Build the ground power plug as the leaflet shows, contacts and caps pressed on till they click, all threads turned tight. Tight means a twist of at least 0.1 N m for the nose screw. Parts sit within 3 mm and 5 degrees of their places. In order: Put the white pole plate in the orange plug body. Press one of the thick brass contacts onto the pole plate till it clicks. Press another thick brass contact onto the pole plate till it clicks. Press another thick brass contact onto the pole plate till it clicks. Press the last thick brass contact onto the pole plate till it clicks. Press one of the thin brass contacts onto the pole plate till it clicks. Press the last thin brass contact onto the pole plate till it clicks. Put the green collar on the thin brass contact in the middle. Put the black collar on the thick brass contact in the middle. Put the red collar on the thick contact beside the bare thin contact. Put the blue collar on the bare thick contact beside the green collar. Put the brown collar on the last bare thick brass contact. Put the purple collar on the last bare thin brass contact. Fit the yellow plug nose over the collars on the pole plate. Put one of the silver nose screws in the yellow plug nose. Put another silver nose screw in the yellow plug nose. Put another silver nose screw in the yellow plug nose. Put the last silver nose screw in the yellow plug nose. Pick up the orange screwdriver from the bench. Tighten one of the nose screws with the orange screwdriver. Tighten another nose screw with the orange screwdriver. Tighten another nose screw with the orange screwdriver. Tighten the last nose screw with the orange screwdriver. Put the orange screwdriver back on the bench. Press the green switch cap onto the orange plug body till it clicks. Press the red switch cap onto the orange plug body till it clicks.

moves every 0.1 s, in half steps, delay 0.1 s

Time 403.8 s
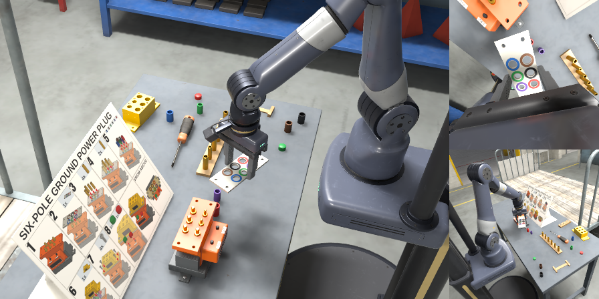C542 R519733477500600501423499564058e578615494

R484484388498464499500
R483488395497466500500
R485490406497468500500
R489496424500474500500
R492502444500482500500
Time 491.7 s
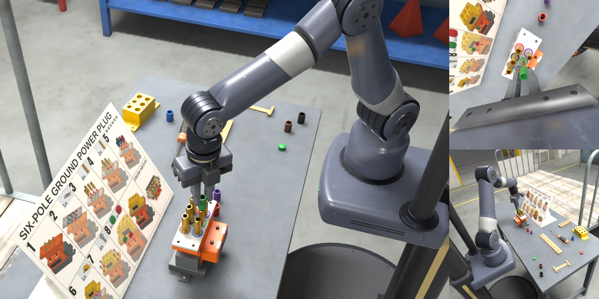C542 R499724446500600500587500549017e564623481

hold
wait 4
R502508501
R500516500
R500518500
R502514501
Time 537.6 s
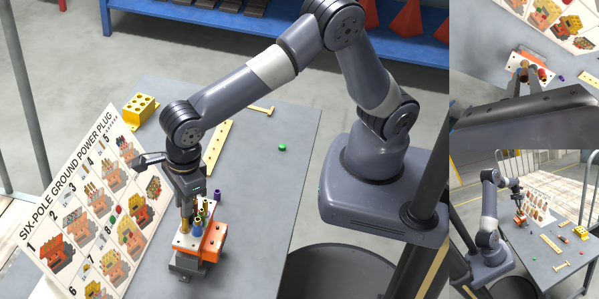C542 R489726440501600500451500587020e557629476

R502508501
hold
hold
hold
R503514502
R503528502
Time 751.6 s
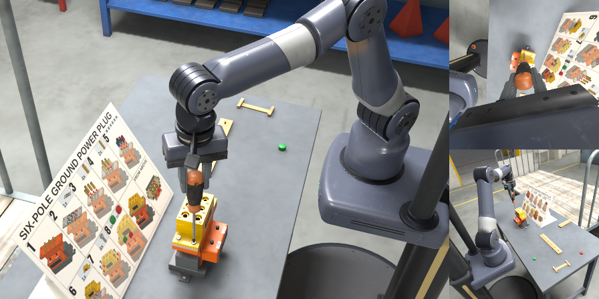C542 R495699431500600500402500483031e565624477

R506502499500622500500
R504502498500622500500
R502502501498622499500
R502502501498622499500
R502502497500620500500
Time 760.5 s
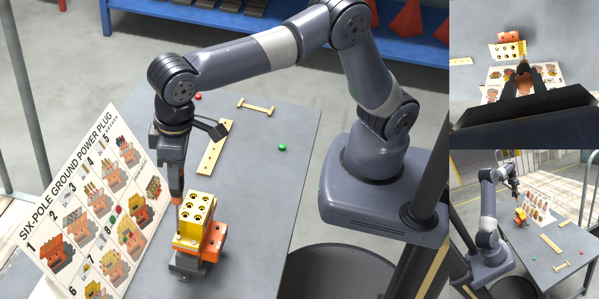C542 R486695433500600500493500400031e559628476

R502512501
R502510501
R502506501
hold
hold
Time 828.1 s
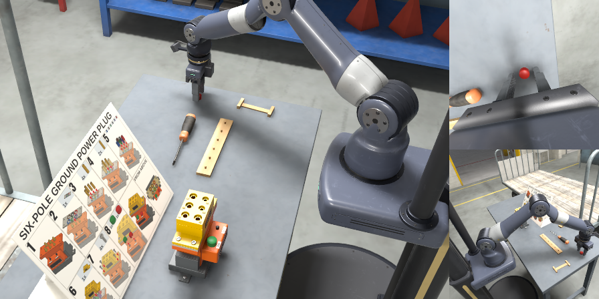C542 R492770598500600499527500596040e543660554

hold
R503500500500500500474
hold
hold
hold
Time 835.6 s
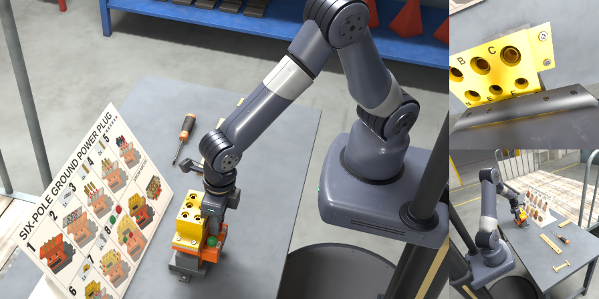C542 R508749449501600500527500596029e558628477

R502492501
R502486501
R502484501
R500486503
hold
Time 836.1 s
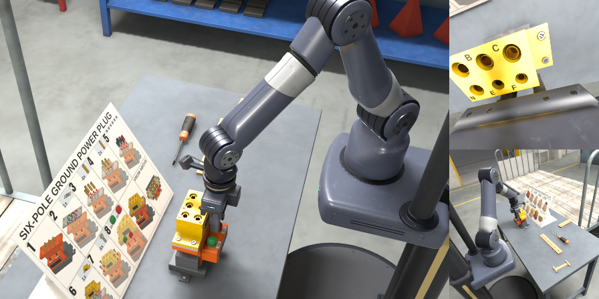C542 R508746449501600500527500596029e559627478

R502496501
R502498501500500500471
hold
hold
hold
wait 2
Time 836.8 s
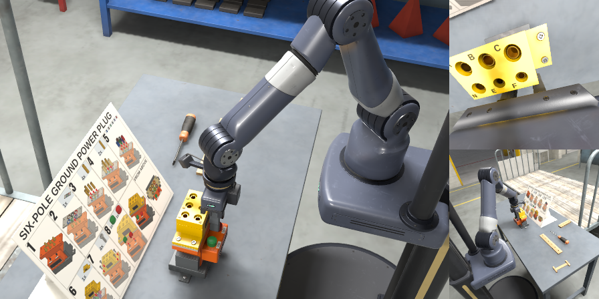C542 R508746449501600500527500596025e560627478

hold
hold
R502500501
R502506501
R502512501
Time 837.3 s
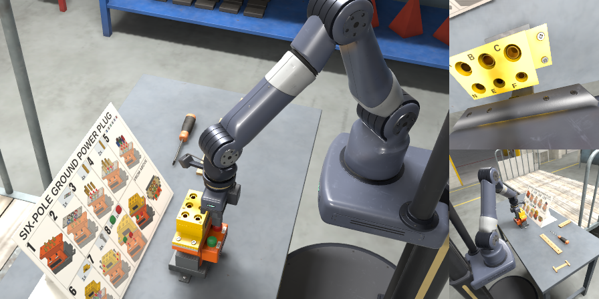C542 R508746449501600500527500596000e560627478

R502516501
R503524502
R503530502
R502534501
hold
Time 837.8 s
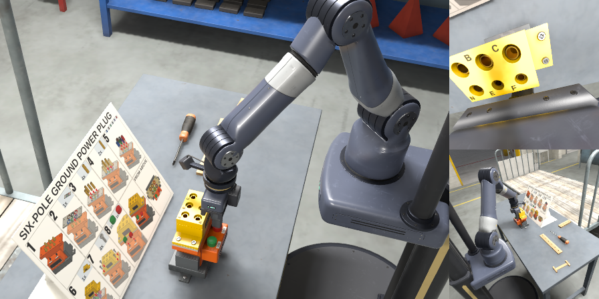C542 R508747449500600500527500596000e559627477

R503536502
hold
hold
R503522502
R503508502
R503494502
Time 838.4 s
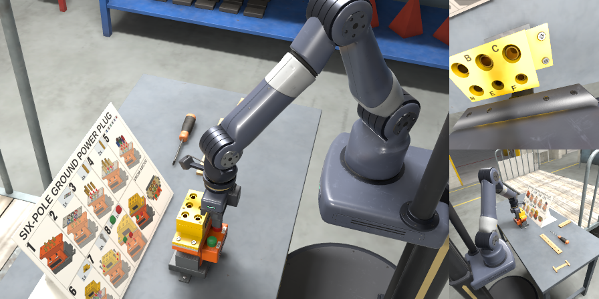C542 R508747449500600500527500596000e559627477

R504478501
R511454498
R520440497499500502540
R540432493500500500540
R558430486500500500540
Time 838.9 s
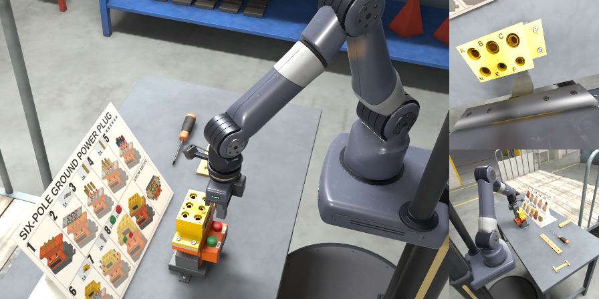C542 R511737448500600500527500596002e565623480

R564434485500500500540
R558440486500500500540
R546456489500500500536
R532474494
R518496499
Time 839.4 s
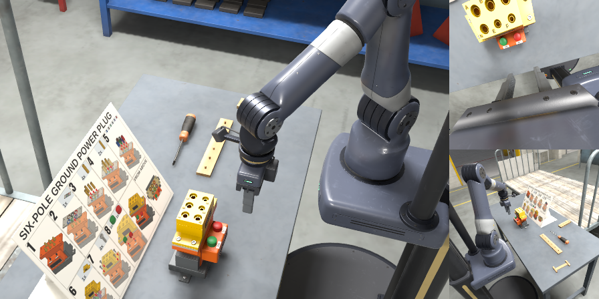C542 R524722444500600500527500596043e581615485

R510512500
hold
R500504500
R499500502
hold
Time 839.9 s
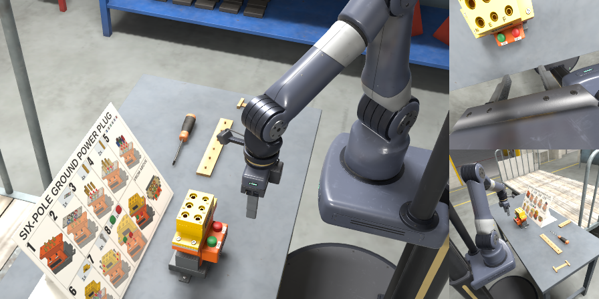C542 R527723444500600500527500596061e582615485

hold
hold
hold
hold
hold
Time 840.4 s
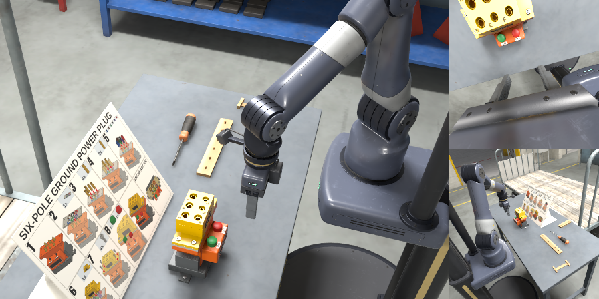C542 R527723444500600500527500596061e582615485

hold
hold
hold
hold
hold
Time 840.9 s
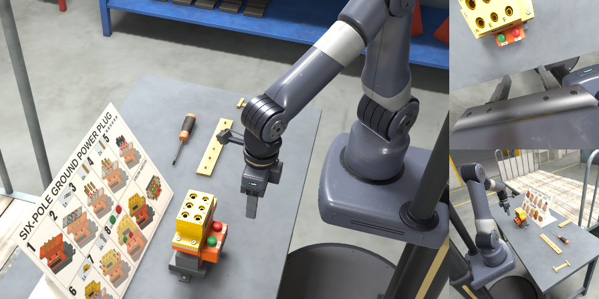C542 R527723444500600500527500596061e582615485

done
